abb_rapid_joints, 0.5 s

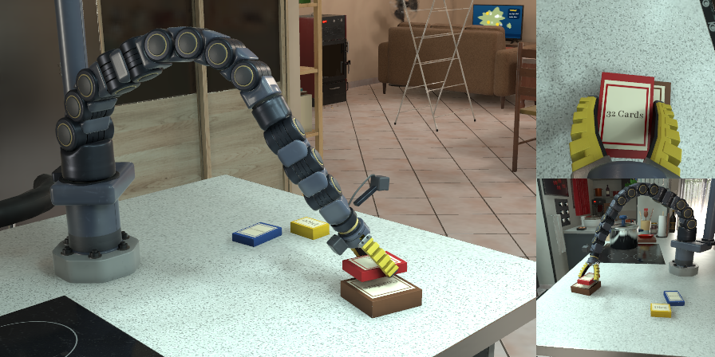R joints 36 22 -9 20 -97 -11 -120, 529 -141 967, 53 29 -80, 49 -87 0, 57. Camera 422 -1361 1455, -6 96 -27, 100 5 -3
MoveAbsJ [35.9,21.7,-8.7,20.2,-97.4,-11.3,-120.0], vmax, fine, tool0;
g_MoveTo 57.4;

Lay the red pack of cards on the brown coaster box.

MoveAbsJ [38.7,23.6,-9.3,18.1,-102.5,-11.2,-115.4], vmax, fine, tool0;
g_MoveTo 47.6;
